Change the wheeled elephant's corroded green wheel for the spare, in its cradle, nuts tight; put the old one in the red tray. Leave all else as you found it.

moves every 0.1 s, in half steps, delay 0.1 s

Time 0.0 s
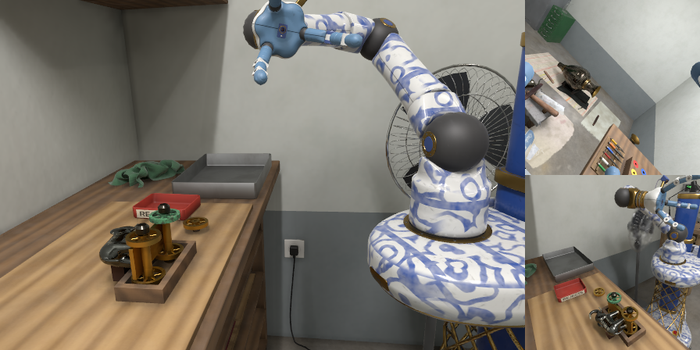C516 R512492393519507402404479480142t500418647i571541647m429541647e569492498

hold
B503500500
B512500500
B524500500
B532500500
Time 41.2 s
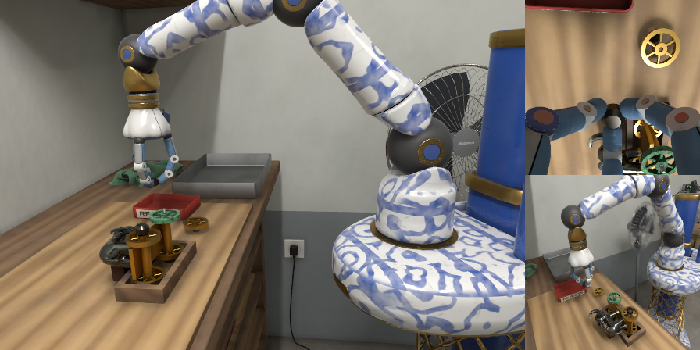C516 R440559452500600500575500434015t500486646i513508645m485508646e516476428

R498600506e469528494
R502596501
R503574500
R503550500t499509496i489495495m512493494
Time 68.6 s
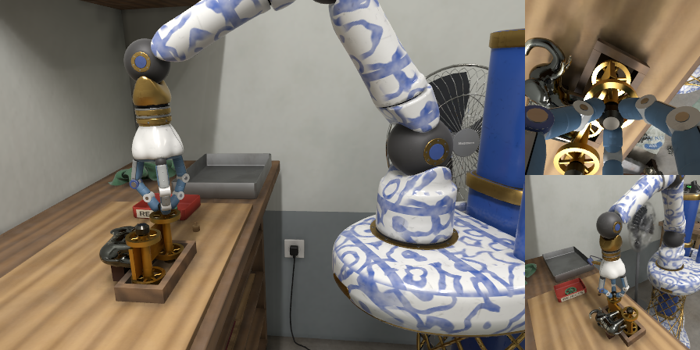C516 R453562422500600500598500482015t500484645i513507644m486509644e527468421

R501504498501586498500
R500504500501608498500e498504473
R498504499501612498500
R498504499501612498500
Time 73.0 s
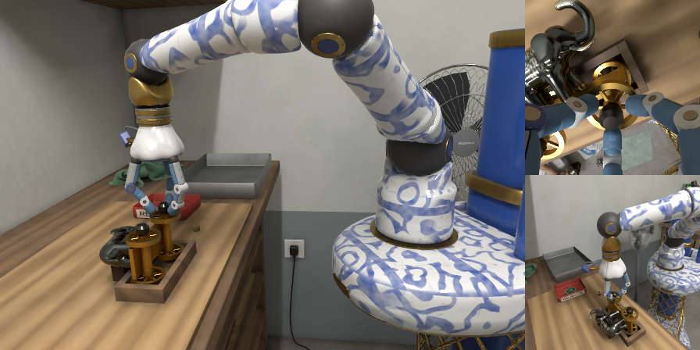C516 R453562421500600500587500549029t500477646i519511646m480511646e522489381

R500500500500388500500
R500498500502386501500
R500498500499388502500i501500500
R502498501499388502500e507474533
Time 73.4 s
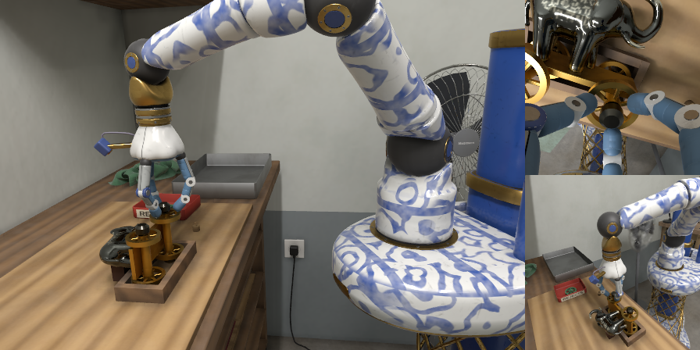C516 R453562421500600500522500598031t500476646i520512647m480512647e524482387

R499500502499386502500
R500500500500386500500
R500498500500386500500
R500498500499386502500
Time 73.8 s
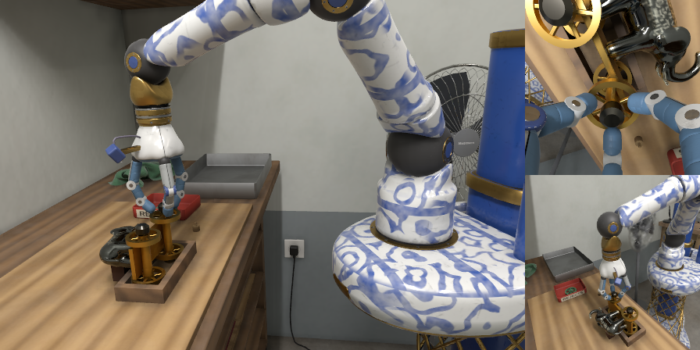C516 R453562421500600500443500582032t500476646i521512647m479512647e526477394

R500498500499386502500e503484530
R500498500500386500500
R500500500500388500500
R500500500500386500500
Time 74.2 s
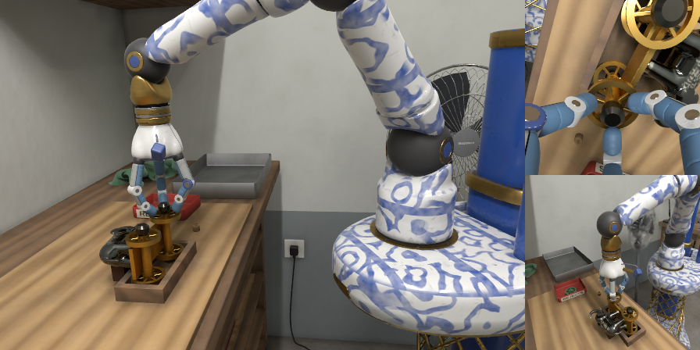C516 R453561421500600500401500512032t500476646i521512647m479512647e526473401

R500500500499386502500
R501498498497386500500e502492524
R502498501500388500500
R500500500500386500500
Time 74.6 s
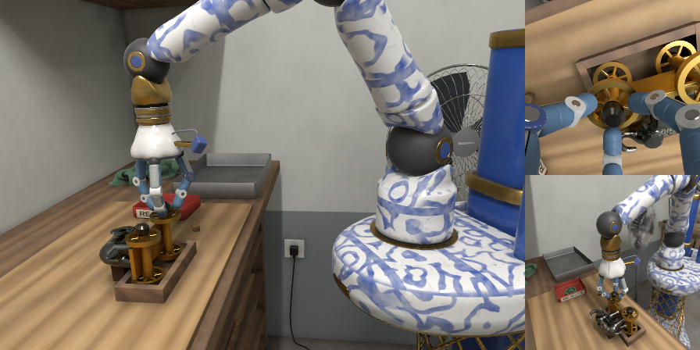C516 R453561421500600500424500435032t500476646i521512647m479512647e527471407

R500500500499386502500
R500498500499386502500
R500498500499388502500
R500498500500386500500e499496517
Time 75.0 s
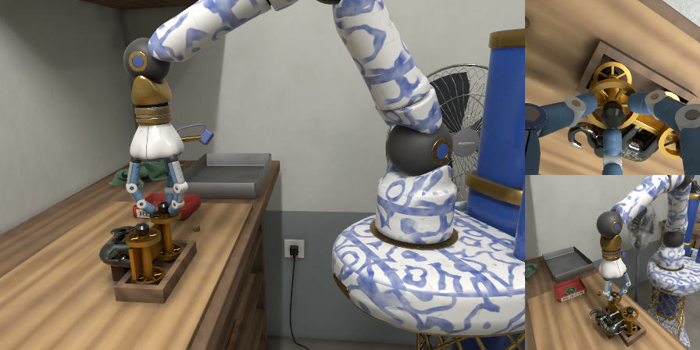C516 R453561421500600500497500400032t500476646i521512647m479512647e527469413

R500500500500386500500t500502500i498499500m503498500
R501500498499386502500t500505500i496498500m505497500
R500500500497388500500i496498500
R500498500497388500500t500505500i496498500m505497500
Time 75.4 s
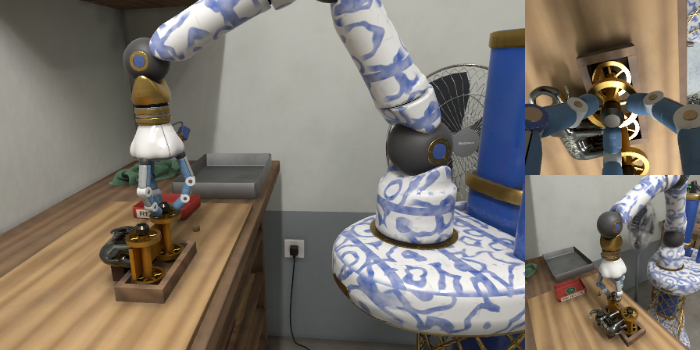C516 R453561421500600501572501430026t500479646i519511647m482510647e527468417

R500498500499394502500t500505500i496498500m505497500e500498513
R500498500499432502500t500505500i496498500m505497500
R500500500t500499500i496497500m501500499
R500500500500496500500t500499500i498499500
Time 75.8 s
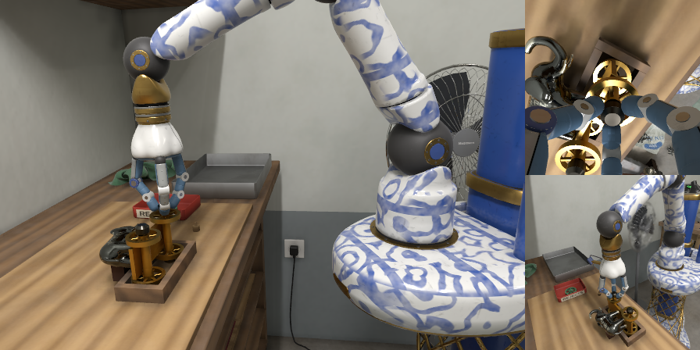C516 R452561421500600500599500484018t500483647i515509647m485507648e527468420

R502500501t500506498i494496497m509496496
Rt500511495i488493493m515492493
Rt500509497i491495495m513494495
R499500502500508500500t500510496i489494494m514493493
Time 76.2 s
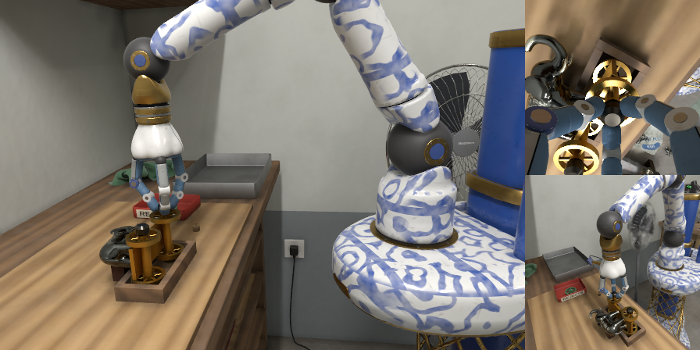C516 R453561421500600500599500484016t500484647i514508647m486507647e527468420

R500500503500546500500t500510495i488493493m515493492
R502500501501586498500t500511495i486492492m516491491
R502500501501608498500t500512494i485492491m518490490
R502498501501612498500i484492490m518490489
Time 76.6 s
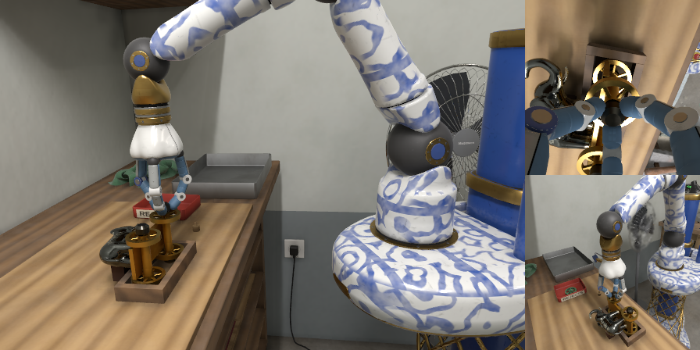C516 R452561421500600500584500446015t500484646i514508646m486507647e527468419

R502498501501614498500t500513494
R502500501501614498500i484492491e499506474
R502498501501614498500
R502498501501612498500
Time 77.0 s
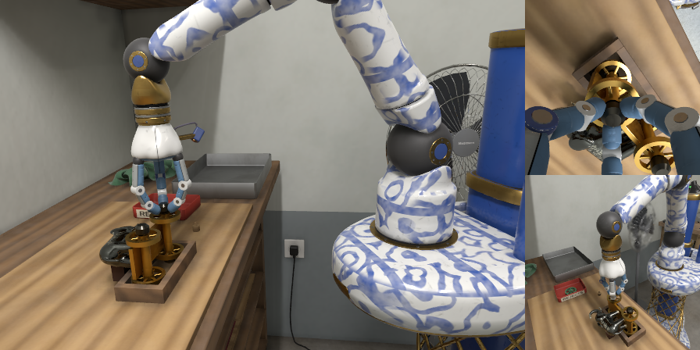C516 R452561421500600500518500402015t500485646i514508646m486507647e527469415

R502498501501612498500
R502498501501612498500
R500498500501612498500e496508472
R500498500501612498500
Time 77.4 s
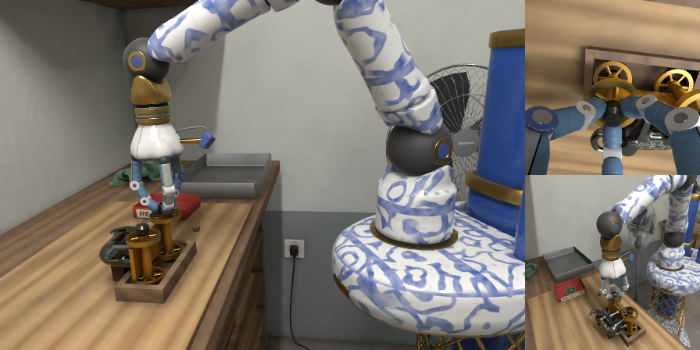C516 R453561421500600500440500420015t500485646i514508647m487507647e527470410

R500498500501610498500
R500498500500612500500
R500498500500612500500e499510472
R500498500500612500500
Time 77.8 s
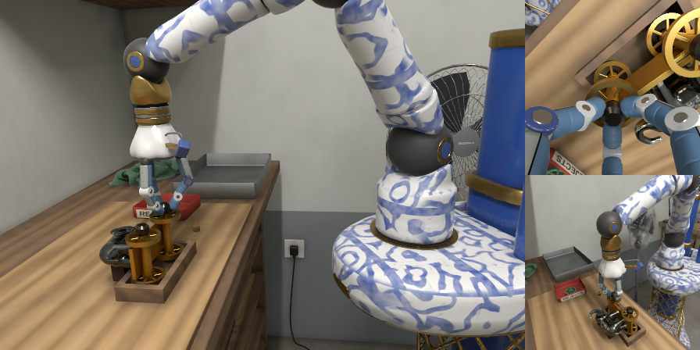C516 R453561421500600500401500489015t500485647i514508647m487507646e527471405

R500498500501612498500
R500498500500612500500e497516468
R500498500500612500500
R500498500500612500500
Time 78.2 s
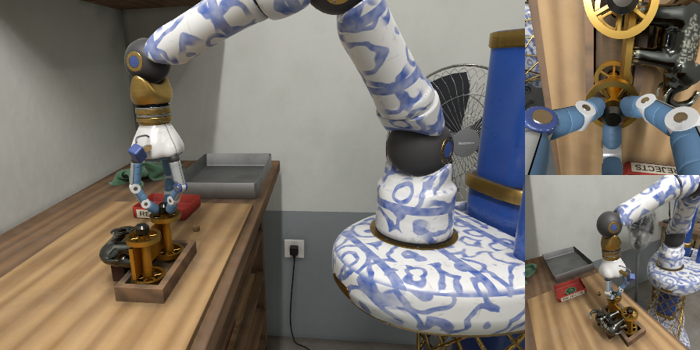C516 R453561421500600499424500565015t500484647i514508646m487507646e526474398

R499498502501612498500
R499498502501612498500e493524462
R499498502500612500500
R499498502500612500500
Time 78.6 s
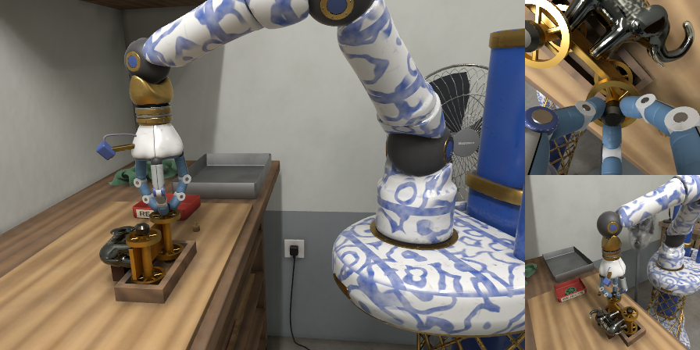C516 R453561421500600500495500600015t500484647i514508646m487507646e525479391

R499498502500612500500e492530464
R499498502501612498500
R499498502501612498500i483493491m518491490
R500498503501612498500
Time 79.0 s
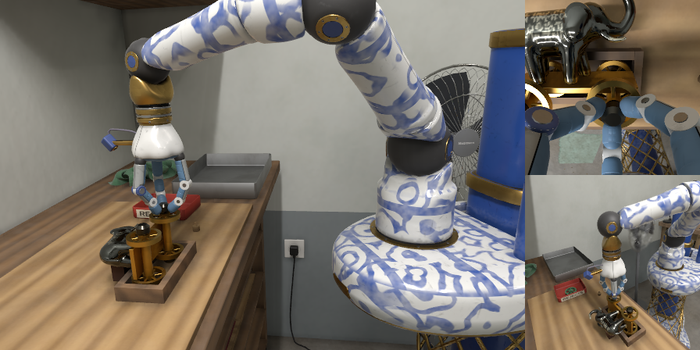C516 R453562421500600500570500572015t500485647i514508646m487507647e523485384

R500498503500612500500e490536470
R500500503500612500500
R502500501501612498500
R503498502501606498500t501509495i487494493m515493492e489536479
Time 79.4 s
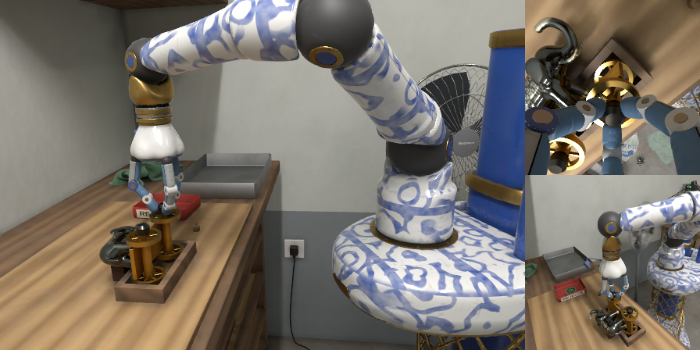C516 R453562421499600500600501498015t500485647i514508646m487507647e521492378

R503500502501580498500t500503499i496498498m505498498
R502500501500548500500t500499500i501500500m500501500
R500498503500522500500t500499500i501501500m499501500
R502500501t500499500i501501500m499501500
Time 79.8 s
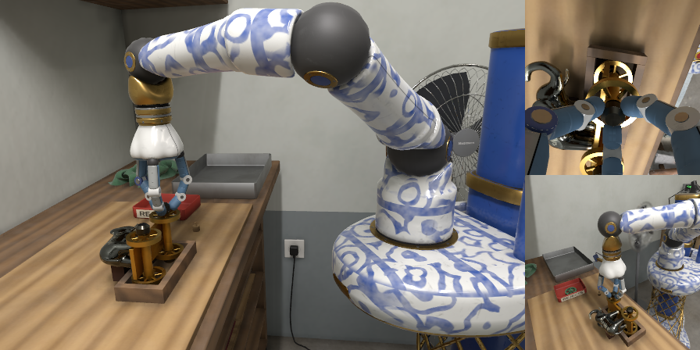C516 R453561421499600500587501450018t500483647i515509647m485508647e520497375

R502500501t500498500i502502500m498501500
R502500501498492499500t500495499i505503499m495503499
R502500501498454499500t500492499i505503500m493504499
R500500500500412500500t500495500m495503499
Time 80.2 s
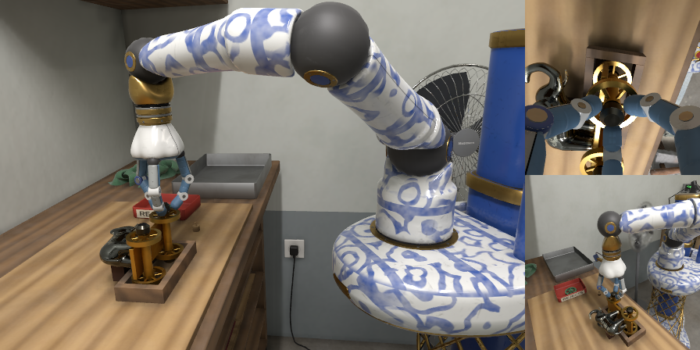C516 R453561421500600500589500454025t500479647i518511646m482510647e520497375

R500498500502390501500e511468518
R500498500502388501500
R500500500500388500500
R500500500499388502500e509466527
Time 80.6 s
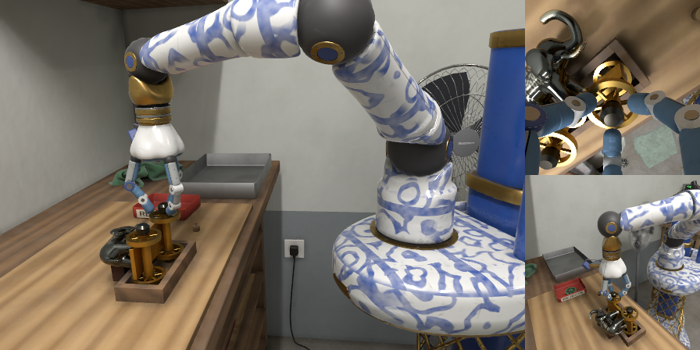C516 R453562421500600501595500530033t500475647i521512647m478512646e522491379

R500498500499386502500m501500500
R502498501500386500500
R502498501500386500500
R500500500500388500500e507474530
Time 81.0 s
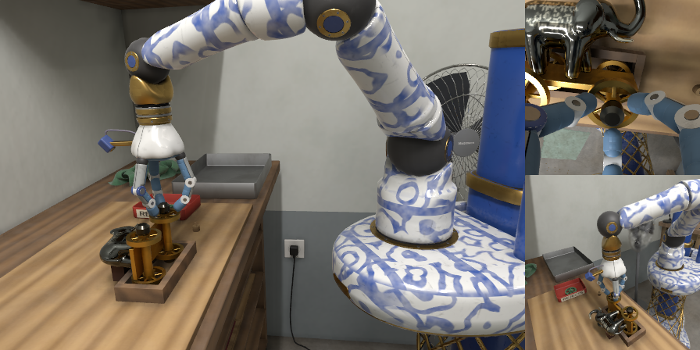C516 R453561422500600500541500591033t500475647i521512647m479512646e524483385

R500500500499388502500
R500500500499386502500
R500498500499386502500
R500498500500388500500e505482529
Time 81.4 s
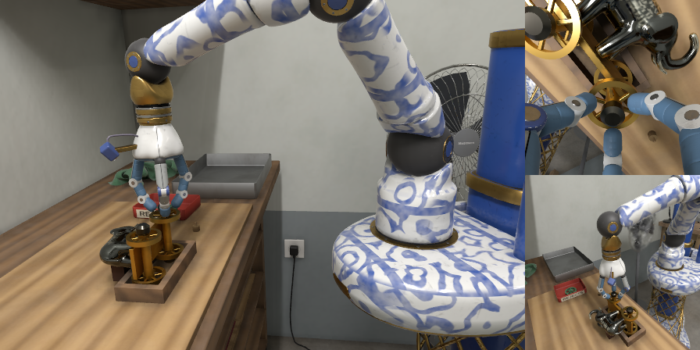C516 R453562421500600500460500592032t500475647i521512647m479512646e525477393

R500500500500388500500
R500500500500388500500
R500498500499386502500
R500498500499386502500e502488527
